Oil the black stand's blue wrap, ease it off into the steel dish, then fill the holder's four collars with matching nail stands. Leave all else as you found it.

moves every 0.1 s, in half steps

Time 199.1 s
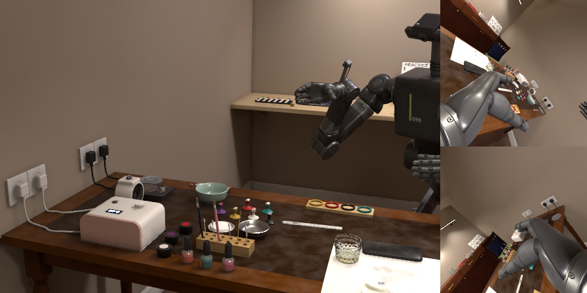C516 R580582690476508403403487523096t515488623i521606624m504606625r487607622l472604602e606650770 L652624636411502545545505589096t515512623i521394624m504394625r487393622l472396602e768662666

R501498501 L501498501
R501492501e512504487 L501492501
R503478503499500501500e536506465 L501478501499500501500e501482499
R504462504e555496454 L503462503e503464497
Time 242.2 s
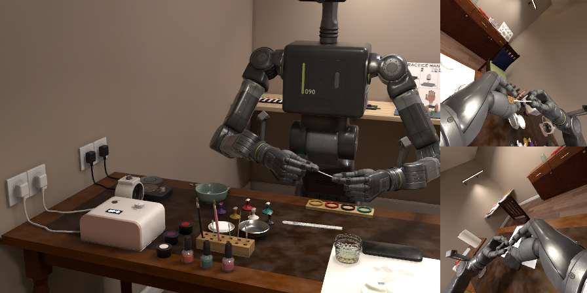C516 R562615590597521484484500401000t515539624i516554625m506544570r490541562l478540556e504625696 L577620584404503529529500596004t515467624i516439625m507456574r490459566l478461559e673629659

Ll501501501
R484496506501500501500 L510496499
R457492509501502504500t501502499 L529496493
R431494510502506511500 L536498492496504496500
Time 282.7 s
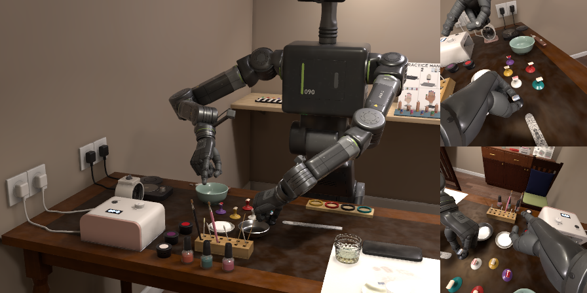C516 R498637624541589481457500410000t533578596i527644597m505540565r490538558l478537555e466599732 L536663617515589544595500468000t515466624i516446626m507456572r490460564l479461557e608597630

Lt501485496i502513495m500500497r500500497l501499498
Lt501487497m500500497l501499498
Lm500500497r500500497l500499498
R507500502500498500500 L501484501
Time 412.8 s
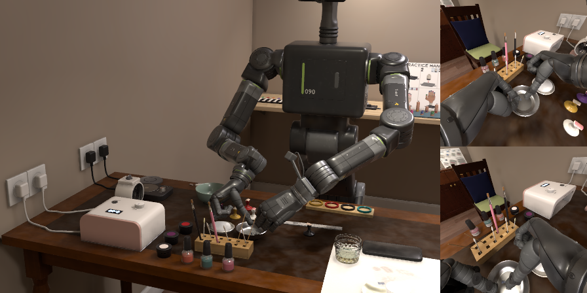C516 R504656588514574434402500479046t497478616i519535573m506544574r490540566l479539559e502627701 L526655589462581545577500564000t511460623i520452625m507456568r490459561l478460555e627594622

Li500497500
Li500497500
Li500497500
Li500497500
Li501497500
R501482513 L506494498t501500500i500495501l500500501
R501462528 L512486492t501510501i499486502m500500503r500500502l500500502
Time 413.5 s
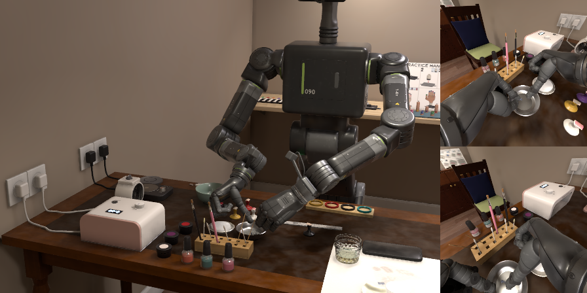C516 R504653589514574434402500479046t497478616i519535573m506544574r490540566l479539559e501627701 L527655589462581545577500564000t511461623i520452625m507456569r490459561l478460555e627594622

R506454543501492501500e466492531 L516480488t501519501i498475503m500500505l500501504
R514458555504480504500 L520478490t501518501i498473502m500500505r500500502l501501504e513482488
R519470555505472506500 L529480493499502499500t501511500i498481500r500500502
R524480548507466505500 L537484497497502497500t501503500i498492498r500500502
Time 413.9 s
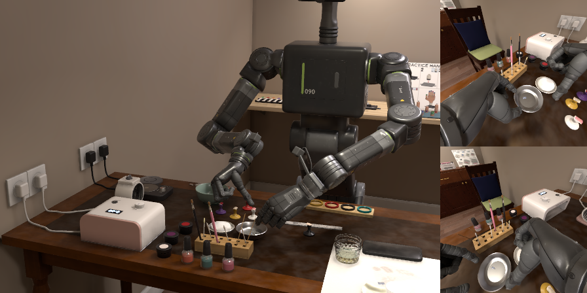C516 R507646600521577439406497465046t497478616i519535573m506544574r490540566l479539559e493625710 L532651587463582545577500564023t513479624i518426628m507457574r490459564l479461559e632591619

R526488544507464505500 L544492504497504497500t501500500i498501498r500500502
R526488544505464506500 L546494507496504498500t501499500r500500502
R527490546505464506500 L548494509496504498500i499503499
R527490546505464506500 L548494509495504497500t501499500
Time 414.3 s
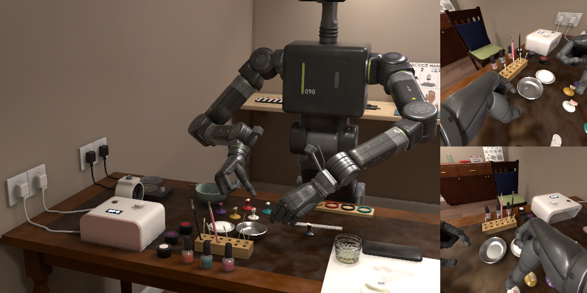C516 R513644610532580450419496441046t497478616i519535573m506544574r490540566l479539559e484621719 L541650588466584543579501562021t514478624i516428626m507457574r490459566l479461560e642589618

R526490544507464505500e458464532 L548494509496502496500
R524488543507464505500e459460526 L548496509497502497500
R526488541505464506500e463460525 L548496509497504497500
R527490543505466506500e467462524 L546496507495504497500t501499501i499501500
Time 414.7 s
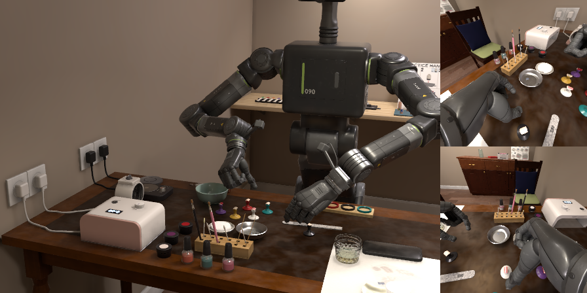C516 R518642620540584463438495422046t497478616i519535573m506544574r490540566l479539559e476613725 L552650589469586541580500560020t514478624i516429626m507457574r490459566l479461560e652586617

R527490543507466505500 L546494507495504497500
R527490543507464505500 L546496510497504497500
R526488544507464505500 L546496510497504497500t500499500
R526488544505464506500 L546496510496504496500
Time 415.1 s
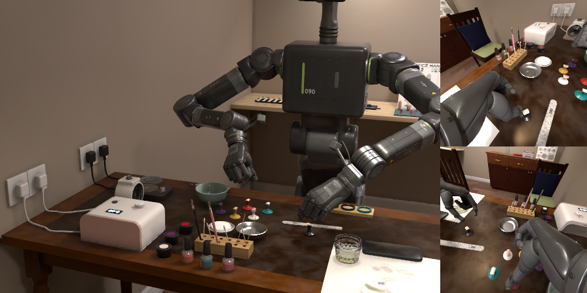C516 R524641630544587478460497408046t497478616i519535573m506544574r490540566l479539559e470605729 L561650591472588539581500558019t515477625i515429626m507457574r490459566l479461560e661584618

R526488541505466506500 L541500510e532484503
R526490538505468503500 L531506510496502498500
R521494530505474503500 L516510509
R513494521503484503500 L505514509
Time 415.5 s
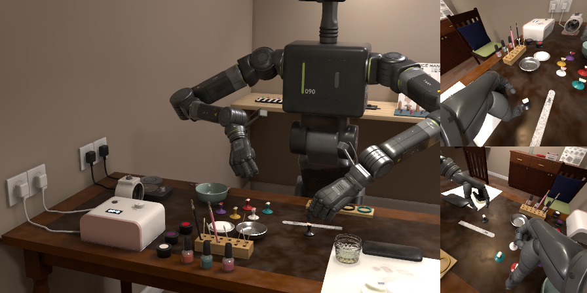C516 R528639637544589491480499402046t497478616i519535573m506544574r490540566l479539559e466599731 L567651593474589537582500557019t515477625i515429626m507457574r490459566l479461560e666582619

R508496512501492501500 L500510506
hold
R501498501
hold
Rt504506504i500500506
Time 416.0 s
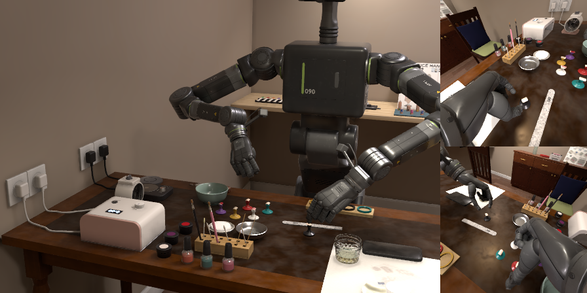C516 R529639638544589492482500402046t497478616i519535573m506544574r490540566l479539559e466598731 L566652593474589537582500557019t515477625i515429626m507457574r490459566l479461560e666582619

Rt513520508i501514537
Rt516513507i498548552
Rt513505504i496566541
Rt507497501i496556515
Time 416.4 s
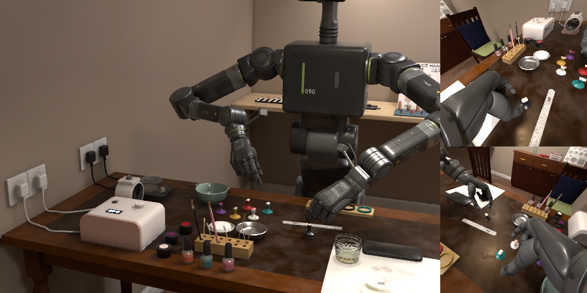C516 R529639638544589492482500402060t514491624i517589627m506544574r490540566l479539559e466598731 L566652593474589537582500557019t515477625i515429626m507457574r490459566l479461560e666582619

Ri497528498
Rt501498499i499509497
hold
hold
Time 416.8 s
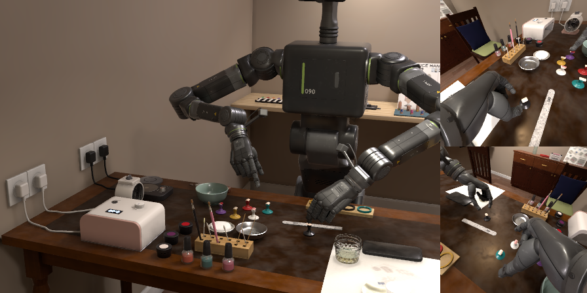C516 R529639638544589492482500402069t515488623i516601625m506544574r490540566l479539559e466598731 L566652593474589537582500557019t515477625i515429626m507457574r490459566l479461560e666582619

hold
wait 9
L495516510
L491532516
L489536518
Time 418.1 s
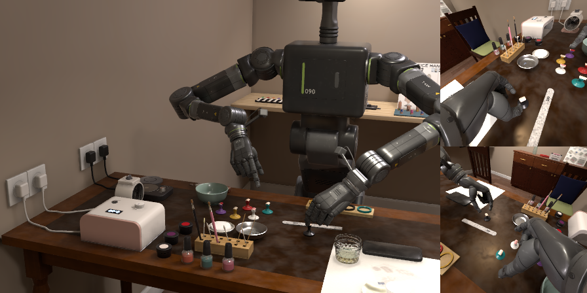C516 R529639638544589492482500402069t515488623i516601625m506544574r490540566l479539559e466598731 L565656595474589537582500557019t515477625i515429626m507457574r490459566l479461560e665584619

L492528512
L495524512
L495522512
L495512507500500500500
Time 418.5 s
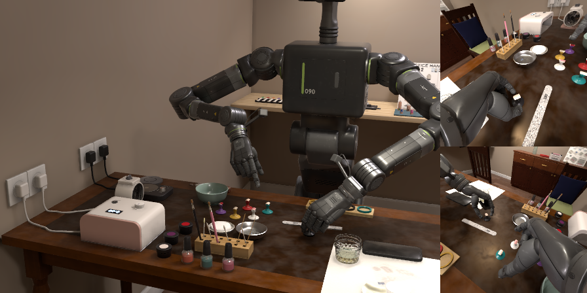C516 R529639638544589492482500402069t515488623i516601625m506544574r490540566l479539559e466598731 L563662597474589537582500557019t515477625i515429626m507457574r490459566l479461560e662588620

hold
hold
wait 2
Lt500494500i500507500
hold
